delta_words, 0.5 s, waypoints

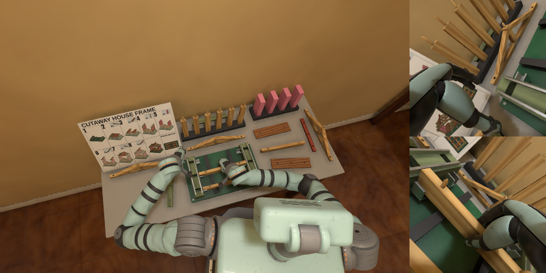R 67 1109 338, -4 100 -2, -37 0 93, 8, tips 13 31 106, 17 52 106, 2 50 106. L -125 1047 364, 0 100 0, -14 0 -99, 67, tips 12 0 105, 18 -79 105, 3 -79 105. Base. Camera 1175, -2 91 42, 100 2 0

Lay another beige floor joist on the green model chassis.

R down 2 tipleft 1 close 8t500524490i500490497m502487494 L right 0 close 1t500500500i500500500m500500500
